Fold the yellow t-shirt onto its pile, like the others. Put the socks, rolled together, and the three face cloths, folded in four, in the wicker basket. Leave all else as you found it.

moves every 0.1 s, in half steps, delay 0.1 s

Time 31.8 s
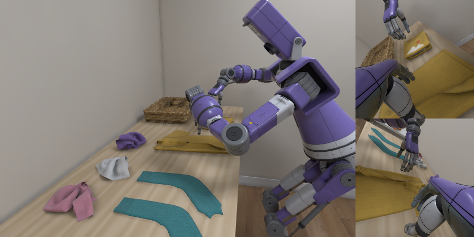C518 R552594592493600494423491437037t515521625i521572626m504573626r487573621e641555639 L525604529499600501481501402090t515506625i521401625m504401625r487401622e549585448

L513500484498500499500
hold
hold
hold
hold
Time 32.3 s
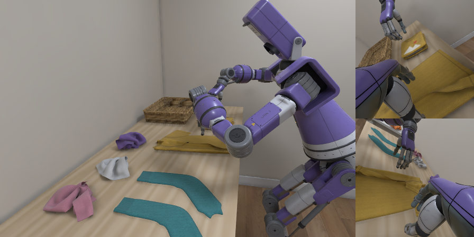C518 R552594592493600495423491437037t515521625i521572626m504573626r487573621e641555639 L528604526500600500481500402090t515506625i521401625m504401625r487401622e551586443

R497498496497498501500
R495494488494496503500
R490488476489494508500
R484480466484492512500e493500501
R480470457479490518500
R476460453472488521500
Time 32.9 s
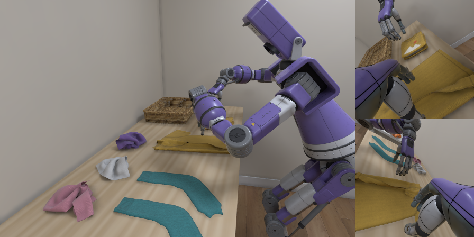C518 R550591588488598487426483435037t515521625i521572626m504573626r487573621e639556639 L528604526500600500481500402090t515506625i521401625m504401625r487401622e550586444

R472450446468488526500
R465440447463492530500
R459430450459496532500e481514497
R456422460457502536500e484516496
R450414470455510537500e482518495
